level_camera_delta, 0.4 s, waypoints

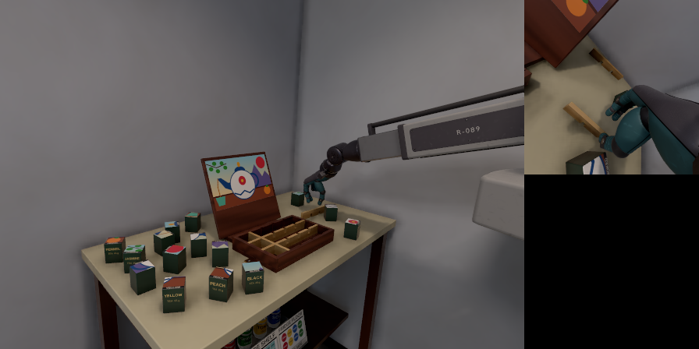R 217 338 1073, 16 98 12, -67 1 75, 33, tips 15 24 122, 24 71 123, 6 71 123, -9 32 78, -18 32 70. Base. Camera 390, 1 22 98, 100 -4 0

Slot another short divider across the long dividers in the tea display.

R502522502500500500489t500506500i500492500m500494500r500500499l500500500 B500500500
